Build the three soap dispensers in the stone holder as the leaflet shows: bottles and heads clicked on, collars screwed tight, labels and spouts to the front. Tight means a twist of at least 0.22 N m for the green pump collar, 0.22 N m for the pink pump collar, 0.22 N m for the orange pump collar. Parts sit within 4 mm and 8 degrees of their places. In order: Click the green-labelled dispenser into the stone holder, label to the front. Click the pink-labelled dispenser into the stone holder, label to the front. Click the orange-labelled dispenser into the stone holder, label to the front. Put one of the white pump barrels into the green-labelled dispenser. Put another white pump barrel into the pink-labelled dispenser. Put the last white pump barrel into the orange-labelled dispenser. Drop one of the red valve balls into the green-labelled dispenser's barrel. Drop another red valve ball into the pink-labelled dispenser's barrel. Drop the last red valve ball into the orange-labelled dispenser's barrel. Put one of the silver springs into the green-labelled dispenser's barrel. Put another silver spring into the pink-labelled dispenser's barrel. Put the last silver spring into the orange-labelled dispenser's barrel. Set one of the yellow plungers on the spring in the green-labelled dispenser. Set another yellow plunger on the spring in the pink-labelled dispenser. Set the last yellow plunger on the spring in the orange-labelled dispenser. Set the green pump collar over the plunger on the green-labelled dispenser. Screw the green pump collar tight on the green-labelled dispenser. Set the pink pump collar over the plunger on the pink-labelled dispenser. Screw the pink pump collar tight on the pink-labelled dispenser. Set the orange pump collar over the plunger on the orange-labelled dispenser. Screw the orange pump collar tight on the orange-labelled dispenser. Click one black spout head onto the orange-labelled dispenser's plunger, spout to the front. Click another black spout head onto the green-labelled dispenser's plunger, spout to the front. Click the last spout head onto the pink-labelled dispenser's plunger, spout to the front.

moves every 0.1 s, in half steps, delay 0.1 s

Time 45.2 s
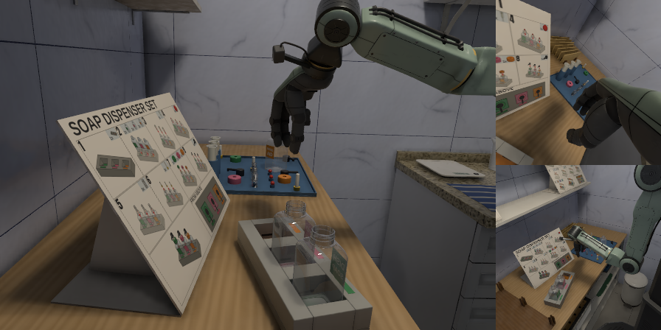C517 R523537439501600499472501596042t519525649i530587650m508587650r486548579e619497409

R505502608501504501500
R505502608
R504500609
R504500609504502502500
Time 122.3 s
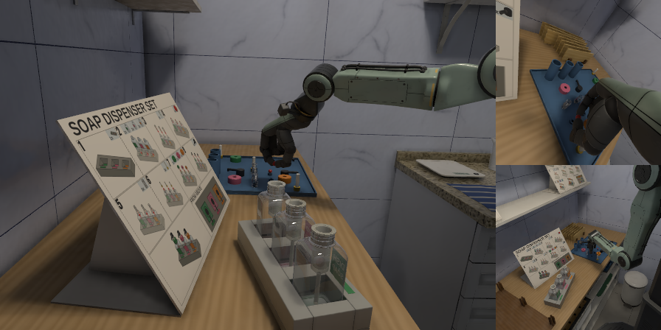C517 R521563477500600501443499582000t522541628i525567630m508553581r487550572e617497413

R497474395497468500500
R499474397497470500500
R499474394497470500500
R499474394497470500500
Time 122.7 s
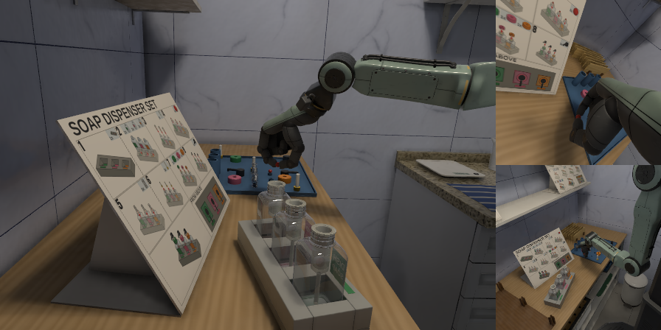C517 R520557455500600501426499567000t522541628i525567630m508553580r487550571e627497408

R497474395499470501500
R497474395497468500500
R497474395499468499500
R497474395499470499500
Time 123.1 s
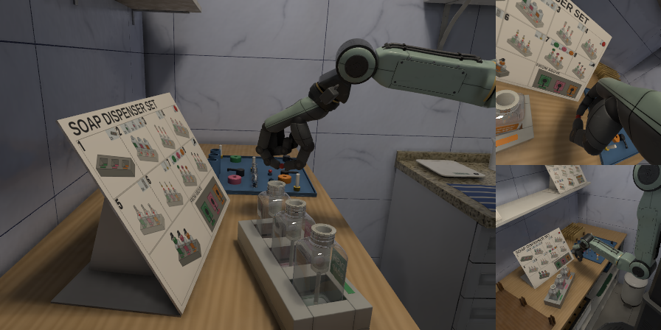C517 R520551432500600501413499549000t522541628i525567630m508553580r487550571e634497408

R497474395497470500500
R497474395497470500500
R500474395497470500500
R497474395497468500500
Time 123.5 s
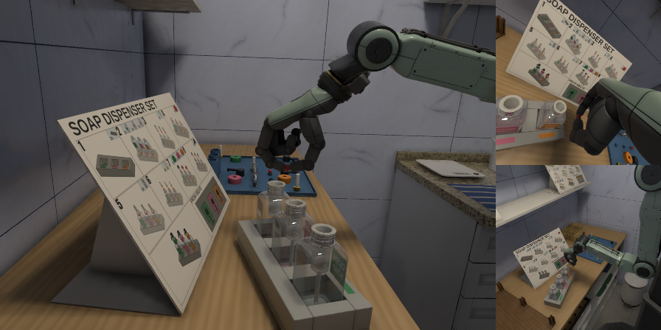C517 R520546409500600501404499528000t522541628i525567630m508553580r487550571e636496410

R497478395497468500500
R496492402497472500500
R498512416499476499500
R499532449499484499500
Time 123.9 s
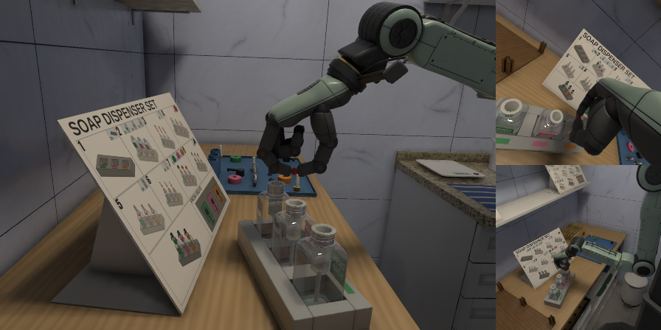C517 R519541387499600501400499506000t522541628i525567630m508553580r487550571e632497412

R499540482
R500526497
R500508500
hold
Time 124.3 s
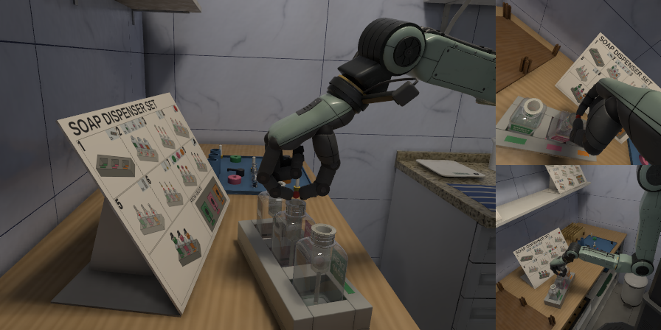C517 R519548381500600501400500499000t522541628i525567630m508553580r487550571e631497412

hold
R500502500t500501500i500499500
R500502500t499500500i500499500
R500502500t500499500i500501500
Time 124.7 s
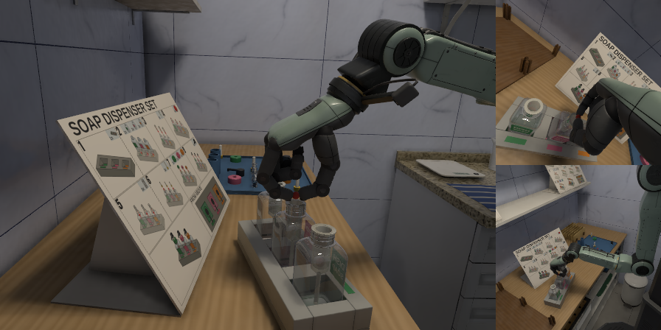C517 R519548381500600500400500499001t522541629i525568631m508553580r487550571e631497412

R500502500
R500502500t501499500i500501500
R500502500t501498500i500502500
Rt500495500i499505500
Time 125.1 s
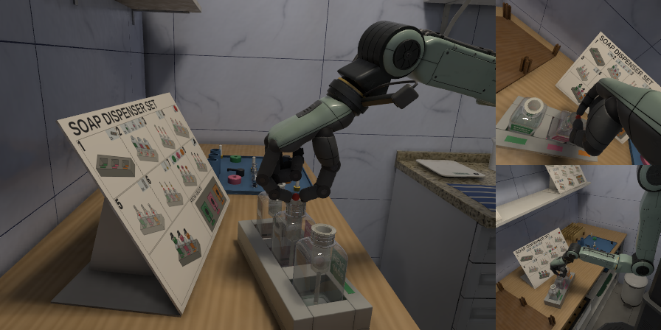C517 R519548381500600500400500499002t522539629i524569631m508553580r487550571e631497412

Rt500496500m500500501r500500501
R500500500t500499500i500504500m500499505r500499504
Rt500502500i500502500m500499506r500499506
Rm500500506r500499506
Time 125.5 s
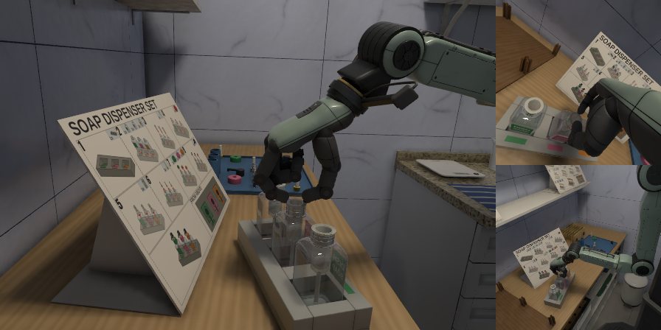C517 R519549381500600500400500499009t522536629i524574631m508553582r487550573e631497412

Rm500500504r500499504
Rm500500503
R500488500
R500462500r500500501
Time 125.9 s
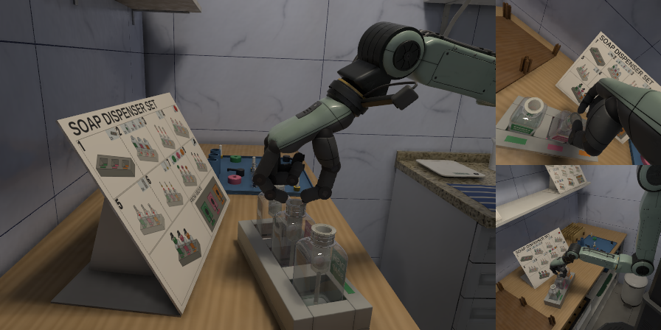C517 R519549381500600500400500499007t522537629i524575631m508552588r487549579e631497412

R500448517500506500500t500497500i499503500
R500458550500518500500
R501480579499528499500
R503504596499532499500
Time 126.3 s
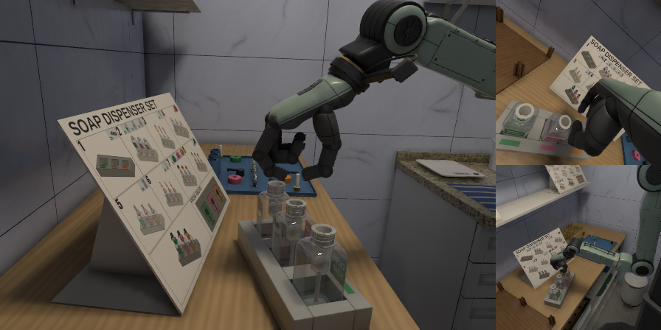C517 R519540385499600500400499506010t522535629i523577631m508552589r487549580e632497412

R504520603501534499500
R503526605503534500500
R501526603503532500500
R503526605503532500500
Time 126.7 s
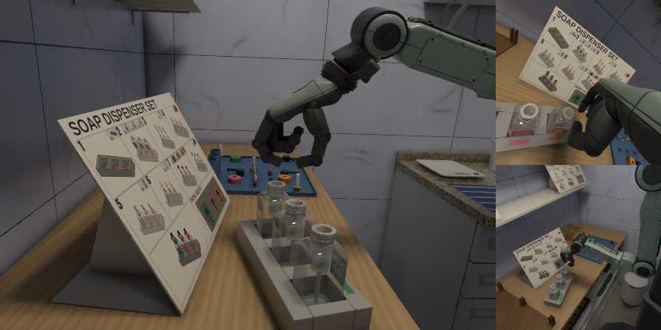C517 R520543407500600499405500530011t522535629i523578631m508552589r487549580e635497410

R503526605501534501500
R503526605501534501500
R501526606503534500500
R501526606503534500500
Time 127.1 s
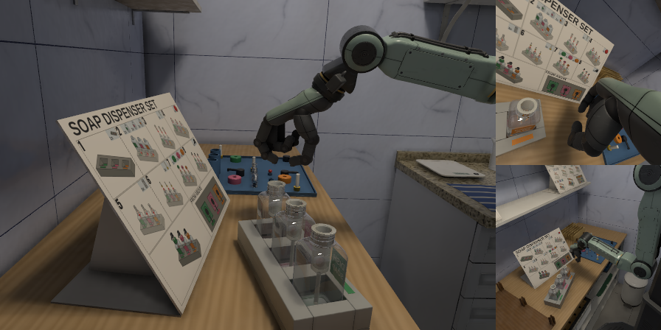C517 R520548430500600499415500552011t522535629i523578631m508552589r487549580e634497408

R503526605503534500500
R503524605503534500500
R503526605501532499500
R501526606501532499500
